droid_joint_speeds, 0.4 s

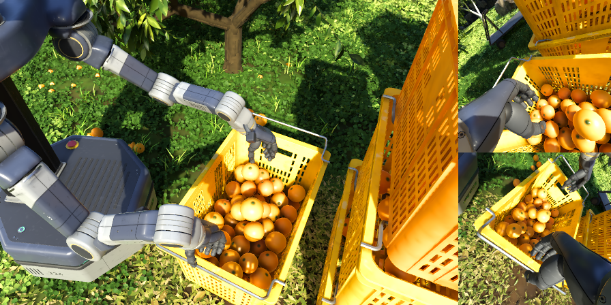R joints 19 40 -4 86 26 -115 -73, 501 -272 403, 0 -29 -96, 35 90 -27, 31, tips 15 24 124, 21 70 125, 4 70 125, -12 71 122, -28 73 109. L joints 8 52 -46 64 11 -80 58, 649 93 370, -1 -13 -99, -92 -39 6, 42, tips 15 -17 125, 21 -76 126, 4 -73 126, -12 -73 122, -28 -76 109. Torso joints 69. Camera 587 -585 1139, -4 67 -74, 100 9 2

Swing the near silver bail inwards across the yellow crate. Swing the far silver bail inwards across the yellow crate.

[0.00, 0.00, 0.00, 0.00, 0.00, 0.00, 0.00, 0.68, 0.000, 0.000, 0.000, 0.000, 0.000, 0.000, 0.000, 0.000, 0.000, 0.000, 0.000, 0.000, 0.000, 0.000, 0.000, 0.20, 0.19, 0.19, 0.00, 0.04, -0.37, 0.30, 0.68, 0.000, -0.011, -0.003, 0.000, 0.014, -0.003, 0.000, 0.005, -0.002, 0.000, 0.005, 0.000, 0.000, 0.005, 0.000, 0.001]
